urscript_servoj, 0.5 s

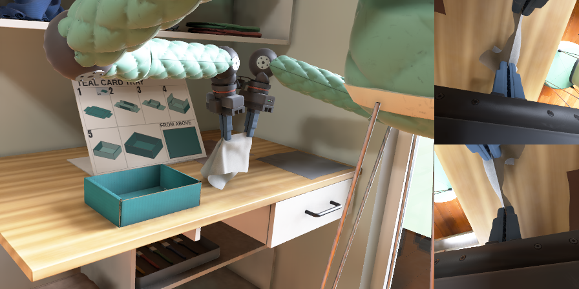R joints 13 43 -20 113 53 -99 -48, 642 -345 944, 3 16 -99, 99 -16 0, 2. L joints 63 7 -88 89 66 -79 -17, 656 -256 944, -3 -15 -99, -99 15 0, 2. Torso joints 885. Base. Camera -83 670 1221, 62 -74 -25, -75 -65 7
servoj([0.2236, 0.7499, -0.3461, 1.9766, 0.9272, -1.7267, -0.8446]) # right
rq_move(250) # right
servoj([1.1013, 0.1197, -1.5431, 1.5562, 1.1464, -1.3799, -0.2924]) # left
rq_move(250) # left
set_torso([0.885])
set_base([0.000, 0.000, 0.0000])

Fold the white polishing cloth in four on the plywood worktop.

servoj([0.2243, 0.7494, -0.3470, 1.9771, 0.9258, -1.7280, -0.8437]) # right
rq_move(255) # right
servoj([1.1013, 0.1212, -1.5427, 1.5583, 1.1473, -1.3812, -0.2919]) # left
rq_move(197) # left
set_base([0.000, 0.000, -0.0001])
